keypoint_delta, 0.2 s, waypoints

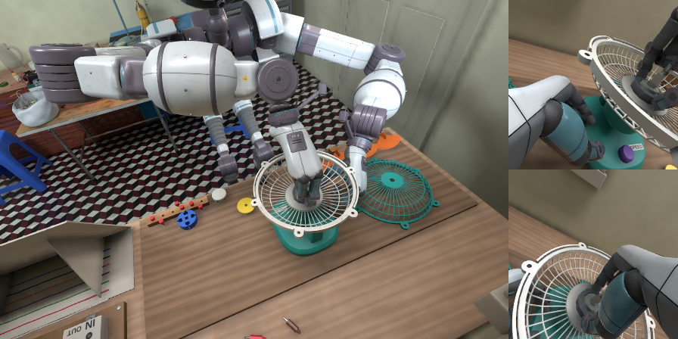R 54 486 367, 0 100 0, 19 0 -98, 26, tips 21 25 153, 22 89 155, 9 54 81. L 110 595 415, -78 60 -19, -34 -15 93, 18, tips 21 -31 153, 22 -85 155, 9 -54 93. Base. Camera 1454, -10 73 67, 99 13 0

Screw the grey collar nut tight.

R502502498506500487490500514t504528493i504473493m500500498 L500512498499499510503504499t500500500i495490501m500500500 B500500500
